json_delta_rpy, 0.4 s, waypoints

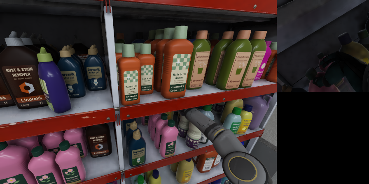R 680 -28 1244, 44 87 -23, 89 -46 -5, 41, tips 13 12 104, 20 66 105, 6 65 106. Base. Head -7 24. Camera 31 146 1593, 91 -12 -41, -13 -99 0

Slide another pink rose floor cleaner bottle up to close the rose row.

{"arm": {"position": {"x": 8.9, "y": 30.0, "z": 3.0}, "rotation": {"roll": 3.3, "pitch": -0.1, "yaw": 8.0}, "thumb": {"thumb_x": -0.2, "thumb_y": 0.0, "thumb_z": 0.0}, "index": {"index_x": 0.0, "index_y": 0.6, "index_z": 0.0}, "middle": {"middle_x": 0.0, "middle_y": -0.1, "middle_z": 0.0}}, "head": {"pan": 0.2, "tilt": 0.0}}
